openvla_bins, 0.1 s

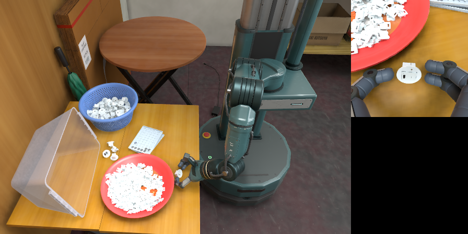R 9 203 953, -71 21 67, 32 -75 58, 36, tips 0 -26 108, 10 24 109, -10 25 110. Camera 826, -1 -71 -70

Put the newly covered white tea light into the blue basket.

128 128 128 128 128 128 83 128 130 128 128 126 128 128 126 128
